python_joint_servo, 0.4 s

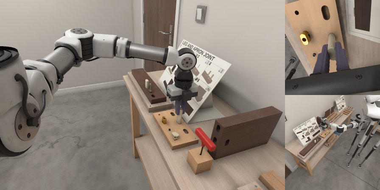R joints -48 96 99 97 85 80 67, 770 3 81, 1 -1 -100, 90 -43 1, 13. Torso joints 649. Base. Camera 274 -323 507, 57 64 -52, 74 -67 -2
arm.servo_j([-0.843, 1.671, 1.722, 1.695, 1.489, 1.402, 1.173])
arm.gripper.move(0.013)
torso.move(0.649)
base.move(0.000, 0.000, 0.000)

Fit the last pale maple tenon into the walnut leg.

arm.servo_j([-0.885, 1.743, 1.641, 1.666, 1.403, 1.479, 1.242])
arm.gripper.move(0.000)
